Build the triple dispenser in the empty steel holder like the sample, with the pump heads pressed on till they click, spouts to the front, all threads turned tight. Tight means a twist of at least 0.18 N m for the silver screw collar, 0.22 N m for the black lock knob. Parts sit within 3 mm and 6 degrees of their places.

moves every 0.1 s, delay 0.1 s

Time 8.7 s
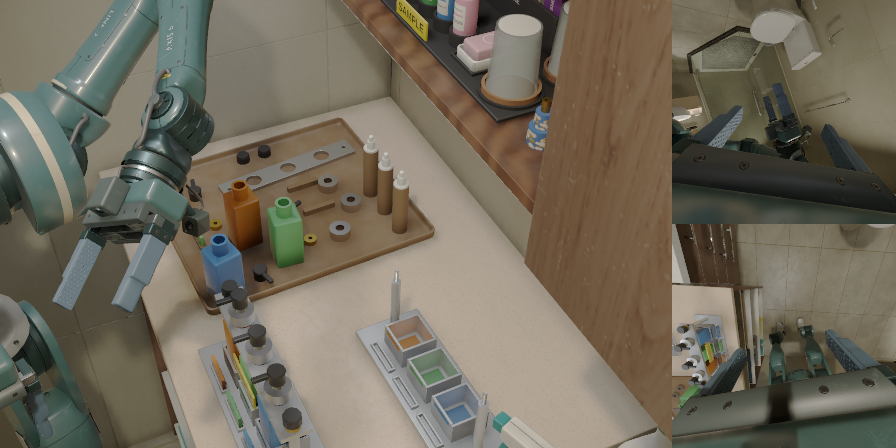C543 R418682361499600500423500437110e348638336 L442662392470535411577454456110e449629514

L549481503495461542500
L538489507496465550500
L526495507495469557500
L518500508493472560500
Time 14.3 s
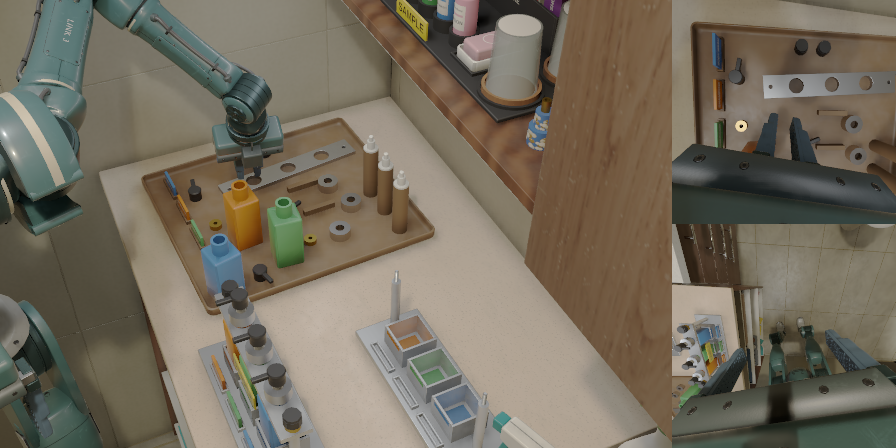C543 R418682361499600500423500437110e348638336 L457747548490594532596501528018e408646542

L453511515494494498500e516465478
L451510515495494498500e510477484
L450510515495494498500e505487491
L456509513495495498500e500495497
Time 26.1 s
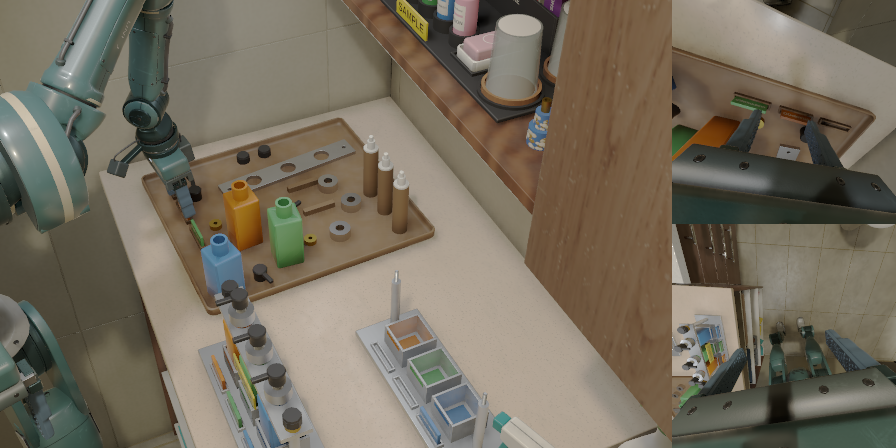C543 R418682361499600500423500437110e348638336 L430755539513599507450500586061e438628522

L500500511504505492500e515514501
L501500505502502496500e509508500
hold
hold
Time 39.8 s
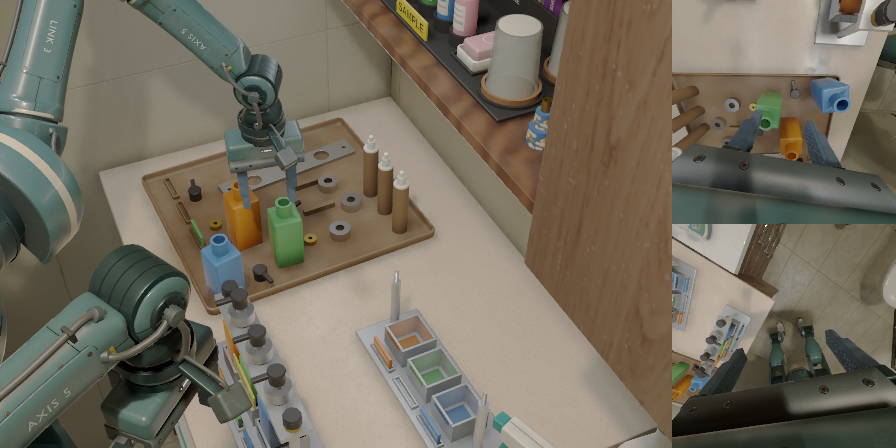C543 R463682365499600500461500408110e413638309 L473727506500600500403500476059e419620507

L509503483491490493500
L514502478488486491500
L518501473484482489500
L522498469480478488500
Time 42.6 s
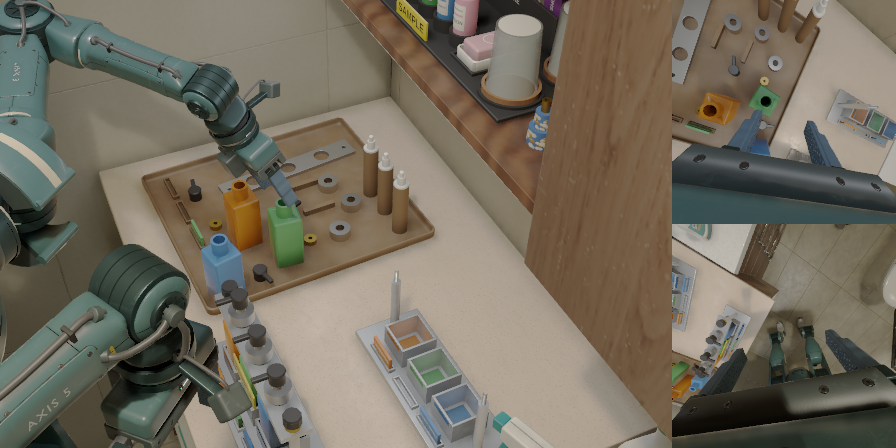C543 R463682365499600500461500408110e413638309 L477724506536593510560485422059e388665530

L495495500505511507500e506516503
L501492504506508503500e507513502
L504492506506506501500e508508501
L504494505505504500500e505506501
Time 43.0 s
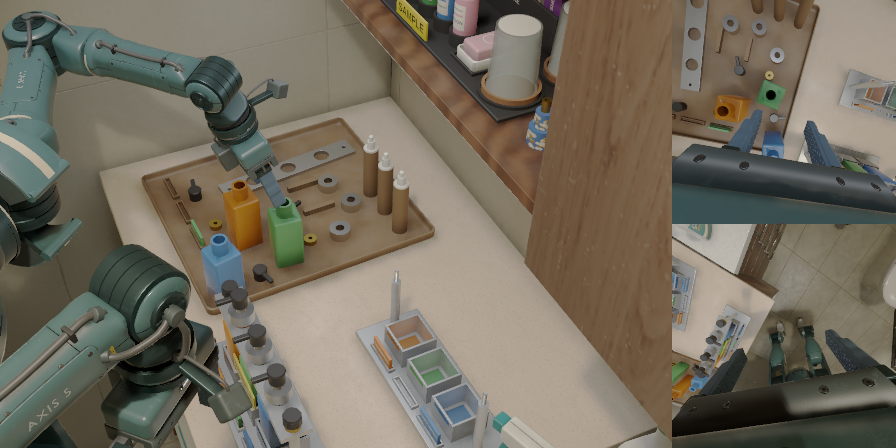C543 R463682365499600500461500408110e413638309 L473722506527596510547496412059e390672531

L502497503503502500500e505504500
L501499501
hold
L500500500
hold
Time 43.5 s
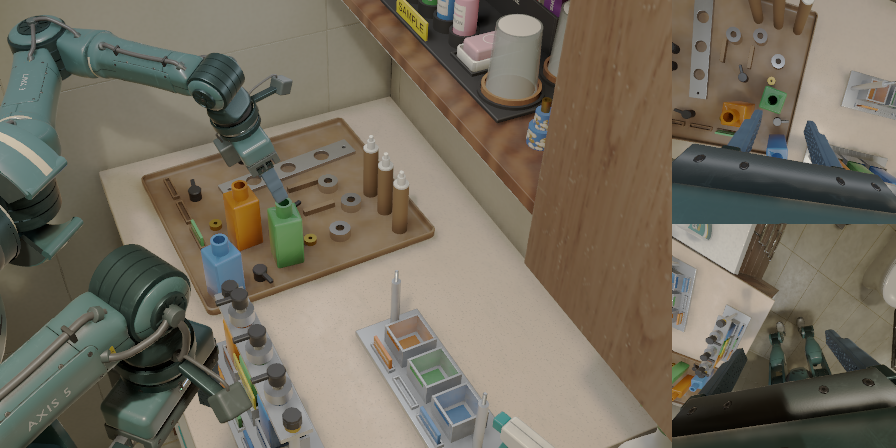C543 R463682365499600500461500408110e413638309 L474720507527595513544500410059e392674531

L499500500500500501503
L490505502499496504500
L479512505496492508500
L468521508493488511500
L461526510492486513500e478500496
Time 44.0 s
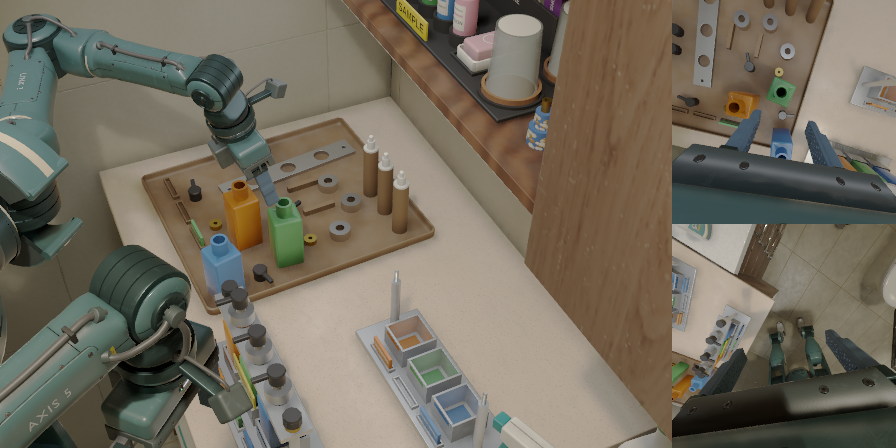C543 R463682364499600500461500408110e413638309 L469724508519598511551500414062e390673531

L459531514492490512500e472502494
L462533517494496509500
L466534519496502506500
L470535520497506504500
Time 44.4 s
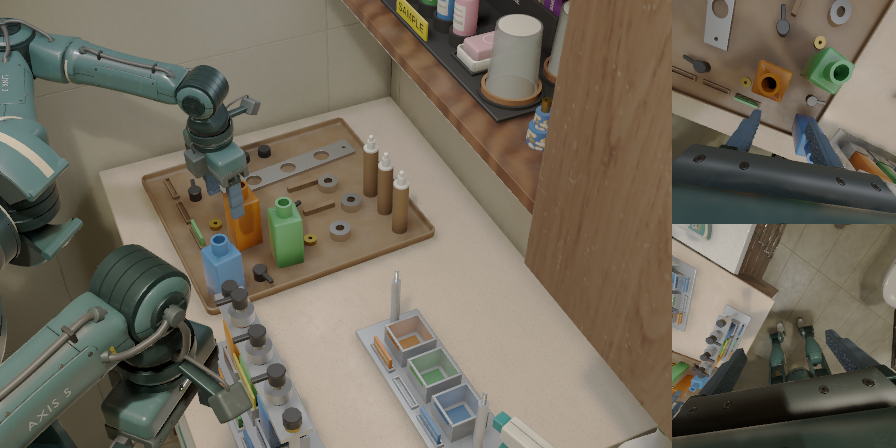C543 R463682365499600500461500408110e413638309 L452737514503600503560500420062e379673529

L472535521498509503500e479504492
L474535522499511502500e483504493
L479529519500510501500e489497495
L484521514500508501500e496488498
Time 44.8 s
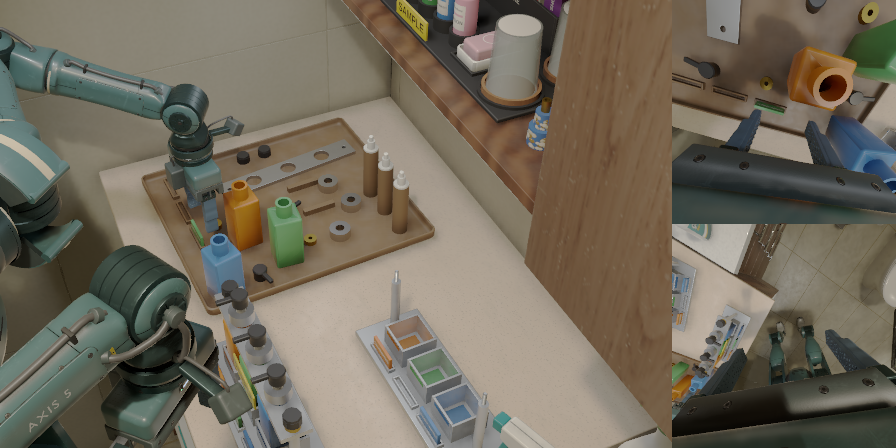C543 R463682364499600500461500408110e413638309 L441751523500600500549500413062e370673525

L491512508e501487500
L496506504501502500500e503487501
Le503492501
L500500500
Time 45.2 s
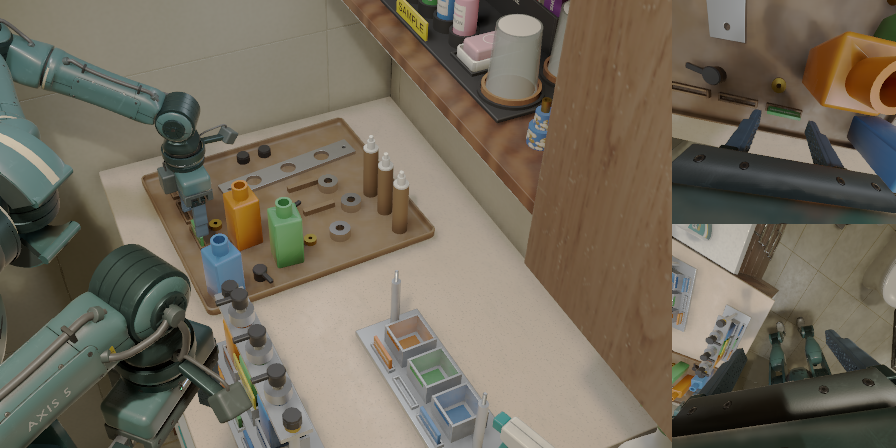C543 R463682365499600500461500408110e413638309 L438756526499600500544501410062e370669525

hold
hold
L500505500499500500500
L500511500e508496503
L501514500e510494504
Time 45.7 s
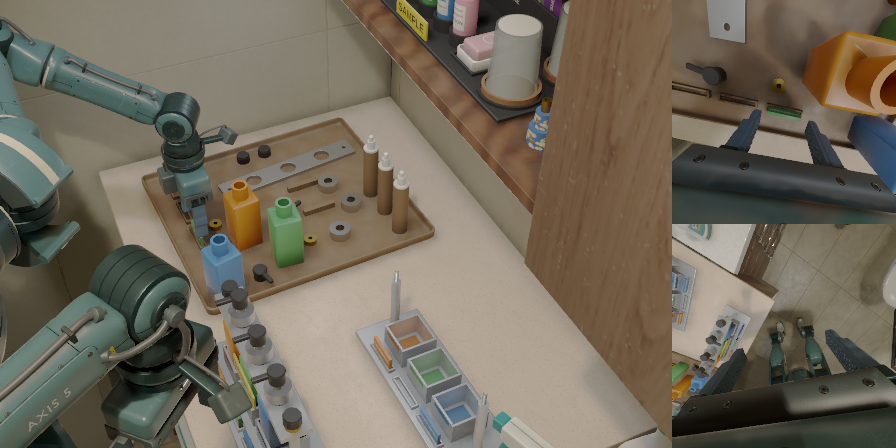C543 R463682364499600500461500408110e413638309 L438756526499600500544500410062e371668525

L500512500e508496503
L500509500e505499502
L500505500e502500501
L500503500e502500501
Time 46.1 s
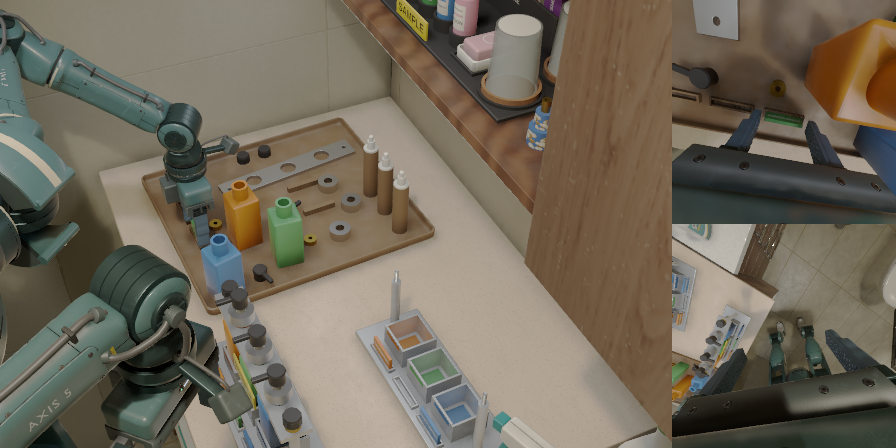C543 R463682364499600500461500408110e413638309 L438761526499600500544500410062e374667527

hold
hold
L500500500500500499485
hold
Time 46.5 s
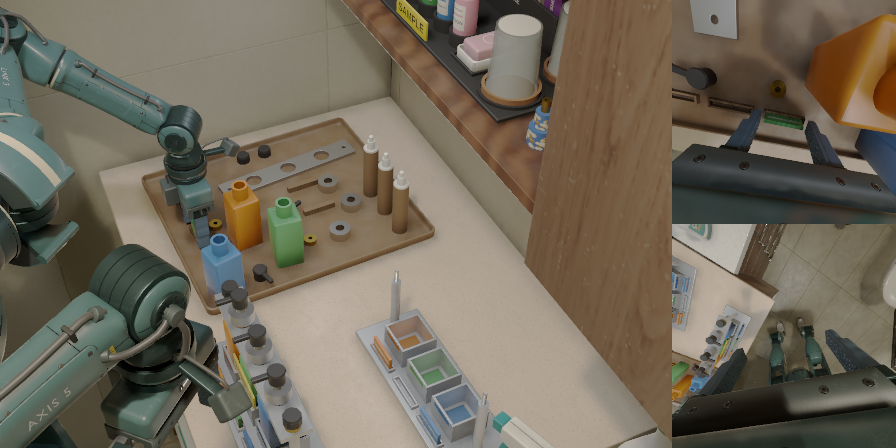C543 R463682365499600500461500408110e413638309 L438762526499600500544500410062e375667527

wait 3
L500500500500500500495
hold
hold
L502486499500499500500
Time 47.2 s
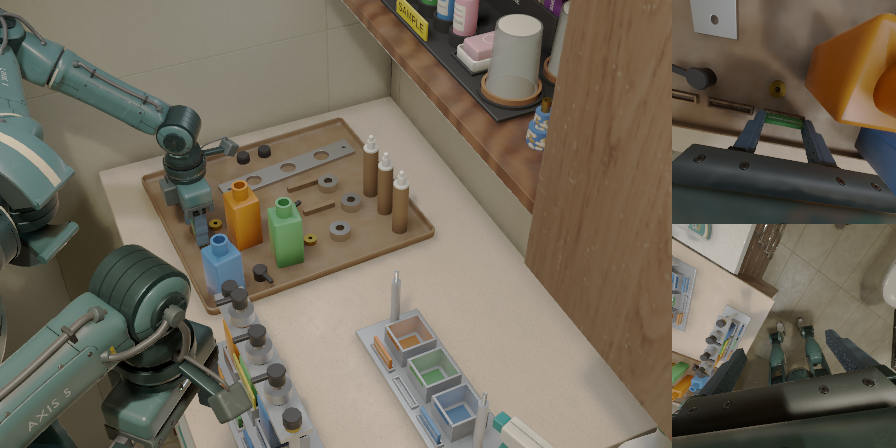C543 R463682365499600500461500408110e413638309 L438762526500600500544500410051e374667527

L505473496500496500500
L517469485500487500500
L529471474500478501500e518500507
L538475467500473501500e529506511
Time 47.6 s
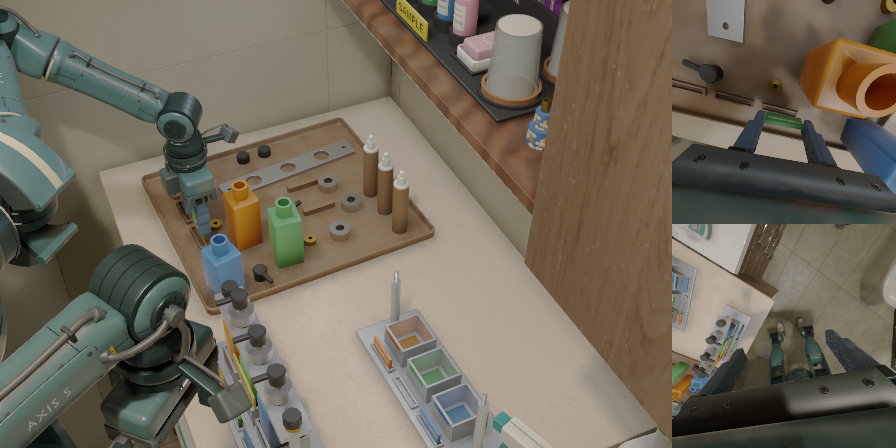C543 R463682364499600500461500408110e413638309 L441753523500600500551500414051e374664526

L540477465500472500500e535507511
L540478465500471500500e541508510
L540478465500471500500e542508509
L540482464500475499500e549509505
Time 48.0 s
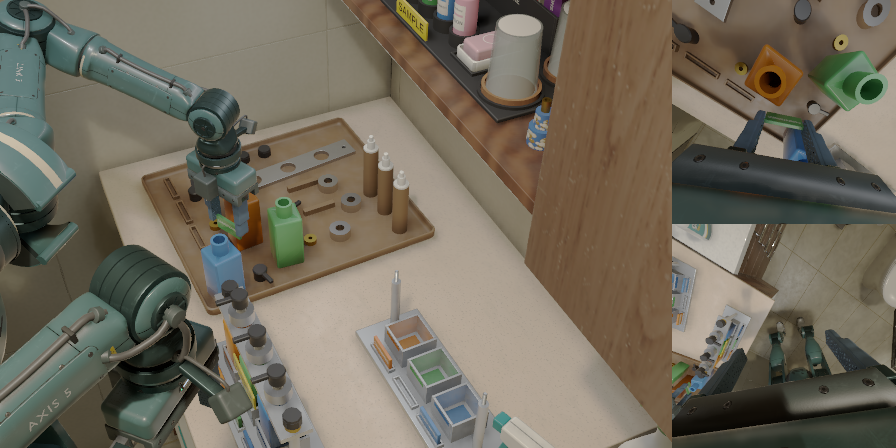C543 R463682364499600500461500408110e413638309 L456743510499600500580501440051e388666531

L540487463500483499500e552509502
L540494461e556512498
L540500460500501500500
L540506459500510500500
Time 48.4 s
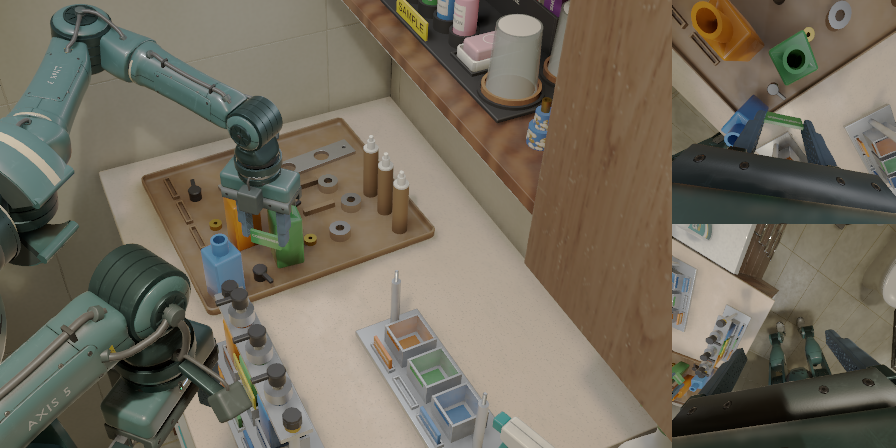C543 R463682365500600500461500408110e413638309 L473738494499600501593501462051e410670532

L539510459500515500500
L539512458499518499500
L538512459499519499500
L538512459500519500500
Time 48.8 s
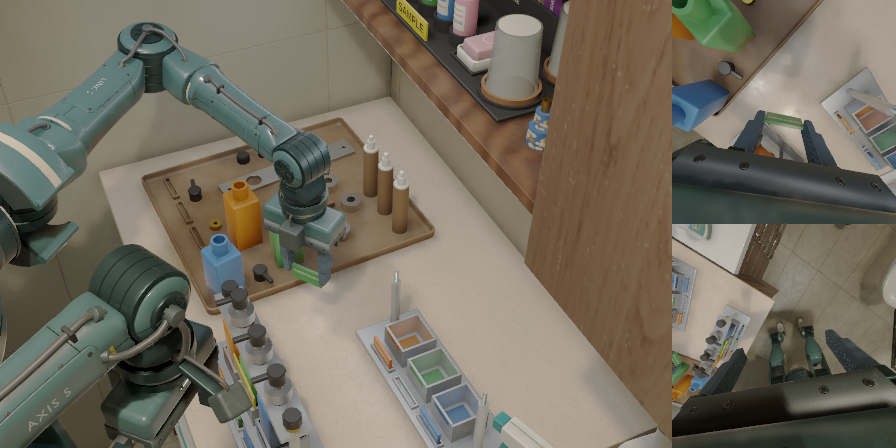C543 R463682365499600500461500408110e413638309 L489741477499600501584501446051e434675525

L537512460500519500500
L538512460500519499500
L538512460500519499500
L537512460500518499500e537509460
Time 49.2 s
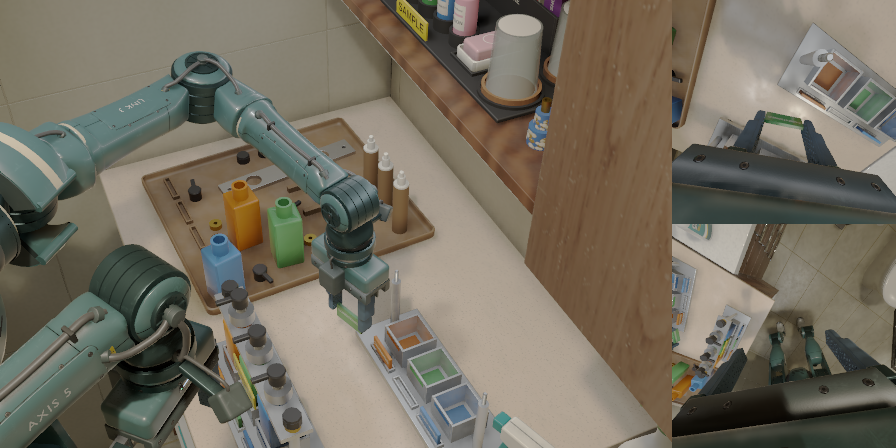C543 R463682365499600500461500408110e413638309 L505746460499600501566501425051e453680513

L536512461499518499500e532507460
L530509468499515499500e525505465
L522507477500511500500
L512505488500506500500
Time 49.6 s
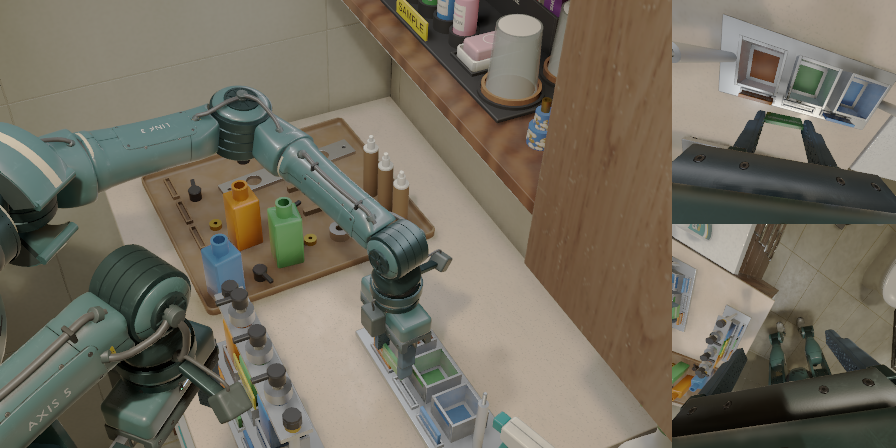C543 R463682364499600500461500408110e413638309 L519751445499600500545500411051e467684496

L505504496
L501504500
L500504501
hold
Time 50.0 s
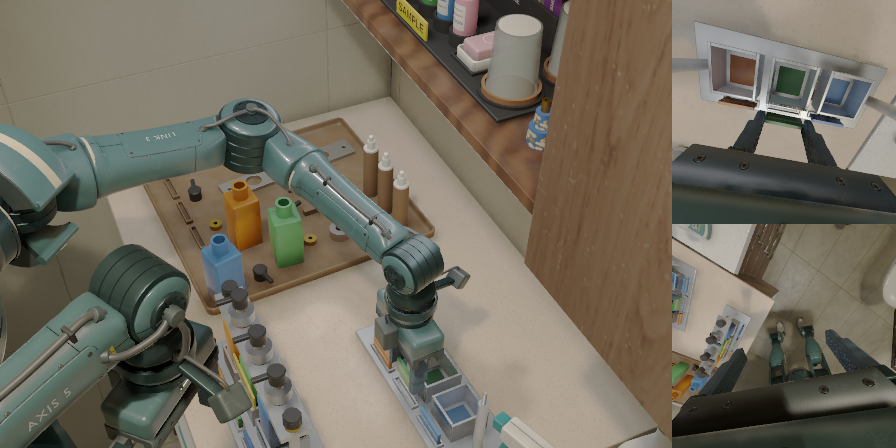C543 R463682365499600500461500408110e413638309 L523753441499600500540500409051e469685492

hold
hold
L499502500500499499500
L500504500501498498500
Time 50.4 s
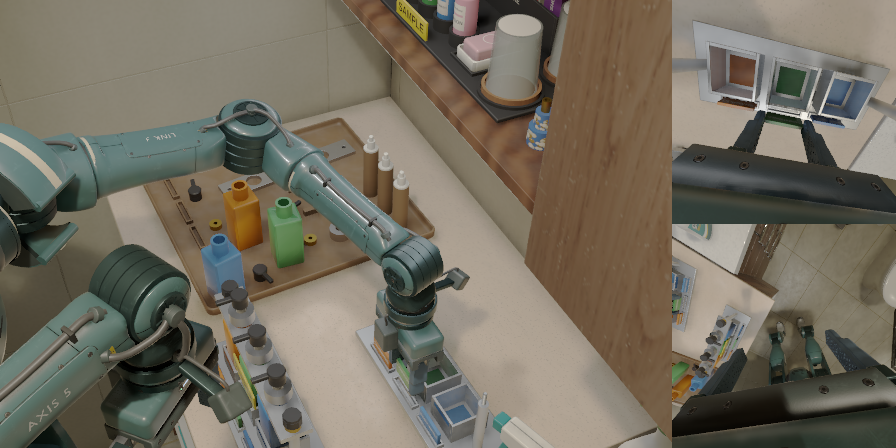C543 R463682365499600500461500408110e413638309 L523754441499600500541500409051e469685492

L500511501
L500517500
L500516500
L500510500
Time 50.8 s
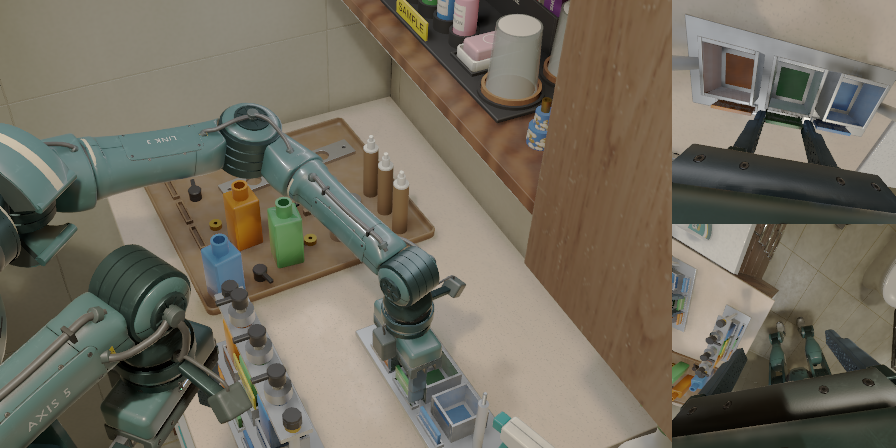C543 R463682365499600500461500408110e413638309 L523759442501600501542501409051e469687492

L500504500
hold
hold
L500501500500500500510
L500501500500500500508
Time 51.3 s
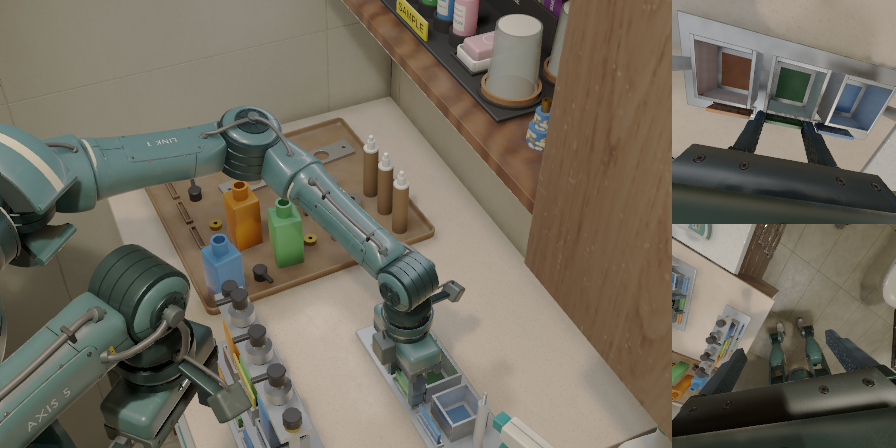C543 R463682365499600500461500408110e413638309 L523760442501600501542500409051e469688491

hold
hold
L499498500
L497487502
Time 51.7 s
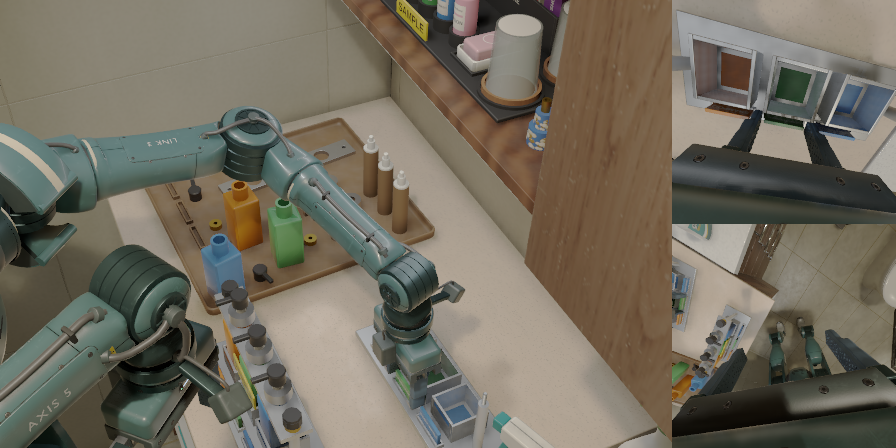C543 R463682365499600500461500408110e413638309 L523761442501600501542500409059e469688491

L493476505
L480473515
L466478525500500500484
L459481532
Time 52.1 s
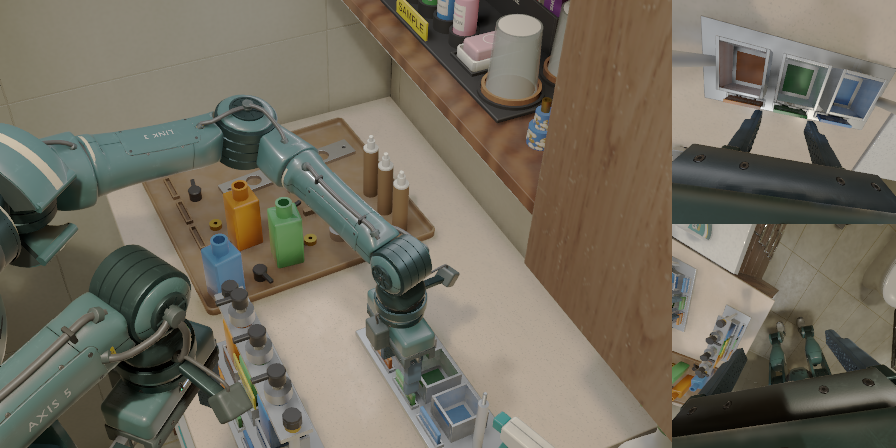C543 R463682364499600500461500408110e413638309 L519753444501600501542500409059e467685497

L457482533
L456483533
L456484533
L456484533
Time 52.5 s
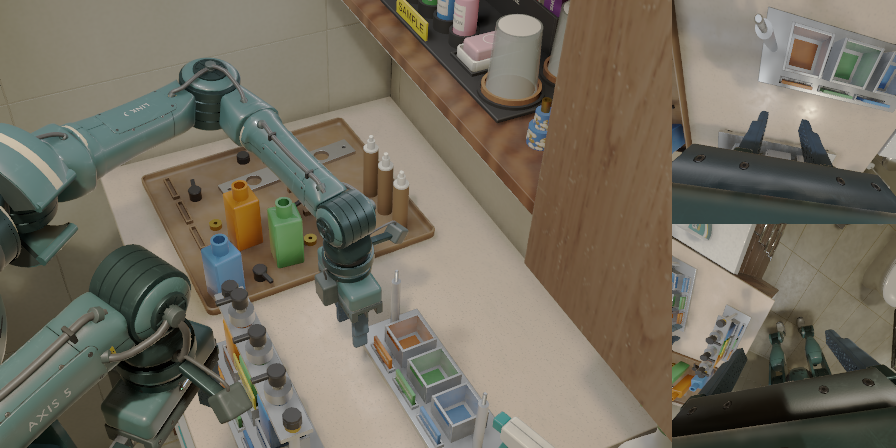C543 R463682365499600500461500408110e413638309 L501745457502600501542500409043e452680514

L456484533
L456484533501501501500
L456484533
L456484533e442491519
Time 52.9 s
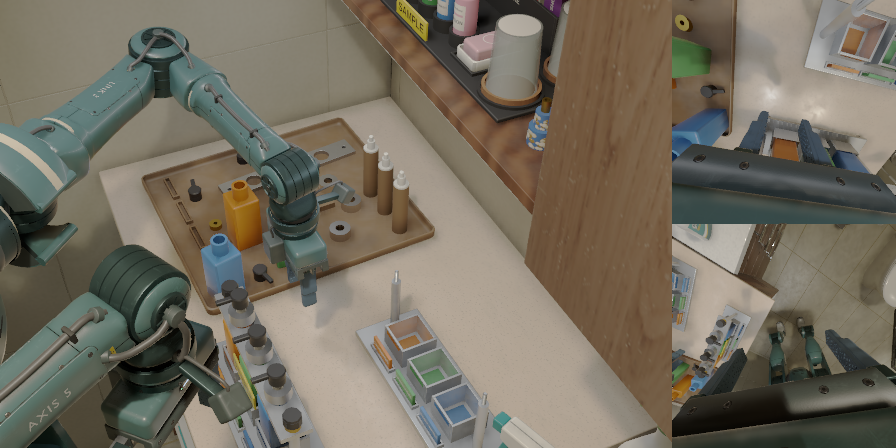C543 R463682365499600500461500408110e413638309 L483738471502600501542500409043e433675526

L456486533e438493514
L456490532499501501500e435495509
L457494531499502502500
L464497525
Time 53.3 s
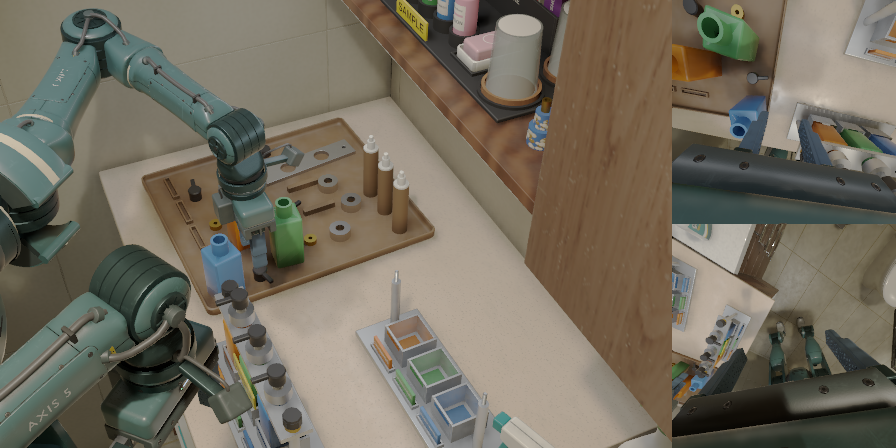C543 R463682365499600500461500408110e413638309 L465733485502600501541500409043e407671532

L473500519500501502500
L485500511
L493500506500501501500
L498500502
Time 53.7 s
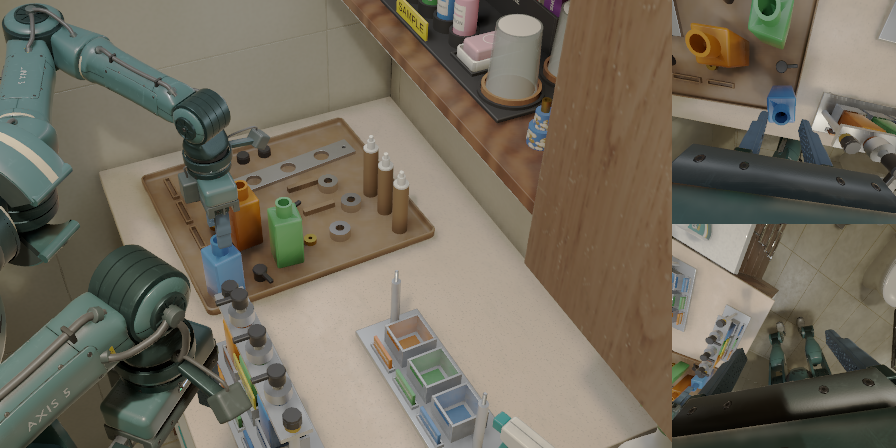C543 R463682365499600500461500408110e413638309 L453732493500600500539500408043e390669531

hold
hold
L500508500
L500515500
